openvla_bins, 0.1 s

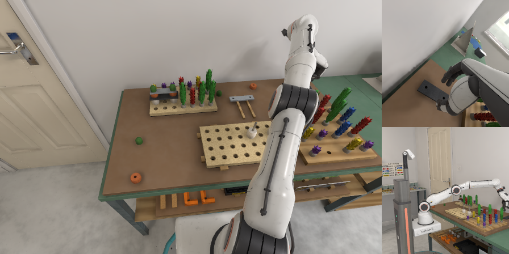R 551 -240 911, -1 65 76, 98 -13 13, 55, tips 21 28 176, 34 104 178, 9 104 178, -14 57 94, -30 55 84. Base. Camera 629, 0 -65 -76

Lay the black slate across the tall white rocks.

128 132 134 128 128 128 102 128 128 128 128 128 128 128 128 128 128 128 128 128 128 128 128 128 128
